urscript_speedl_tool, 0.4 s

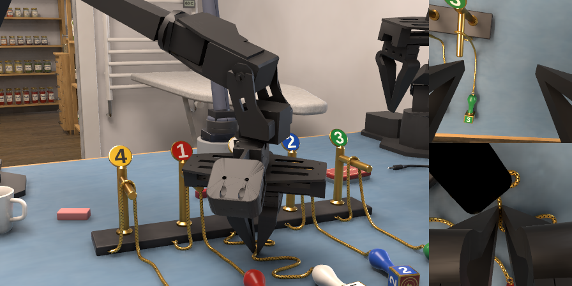R 47 236 517, 4 98 17, 97 0 -25, 3. L 258 85 618, -10 97 22, 91 0 41, 66. Camera 249, 0 22 98, 100 0 0

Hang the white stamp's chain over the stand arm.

speedl(in_tool([0.020, -0.003, -0.136, 0.13, 0.03, -0.63]), a=5) # right
rq_move(255) # right
speedl(in_tool([0.000, 0.000, 0.000, 0.00, 0.00, 0.00]), a=5) # left
rq_move(0) # left
